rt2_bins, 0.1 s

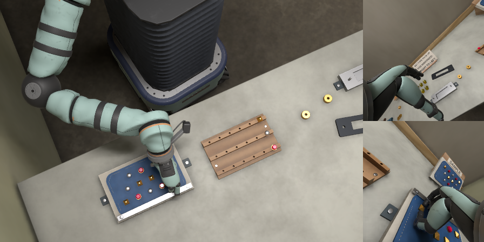R 558 -313 18, 5 -2 -100, 95 -31 5, 7, tips 15 26 90, 15 53 91, 6 36 62. L 494 265 295, 0 0 -100, -100 0 0, 81, tips 13 10 103, 18 -89 104, 3 -90 105. Base. Camera 702 -375 1265, -21 13 -97, 54 84 0

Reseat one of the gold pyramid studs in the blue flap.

0 128 128 128 128 128 128 235 128 129 128 128 126 128 128 128 128 128 128 128 128 128 128 0 128 128 128 128 128 128 128 128 128 128 128 128
